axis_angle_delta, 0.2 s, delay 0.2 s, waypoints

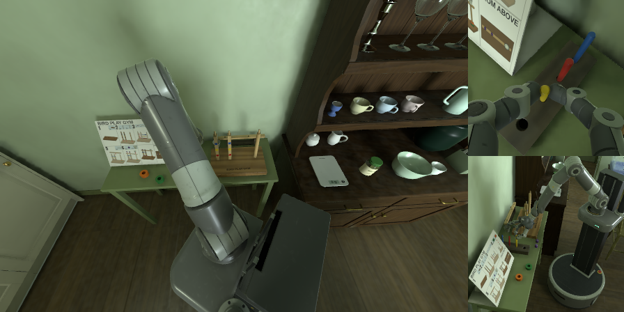R 557 -345 932, 59 -21 -78, -33 -94 0, 6, tips 0 -17 175, 30 121 160, 0 12 177, -30 120 161. Base. Head -62 52. Camera -24 90 1693, 29 -54 -79, -88 -47 0

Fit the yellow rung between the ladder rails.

position: 0.0 0.1 2.8; rotation: -0.02 -0.52 -0.86 0.7; gripper: 0.0; thumb: 0.0 2.3 -1.1; index: 0.0 -1.2 1.0; middle: 0.0 -3.4 -1.9; ring: 0.0 -1.0 0.8
base: 0.0 0.0 0.0
head: 0.8 0.0
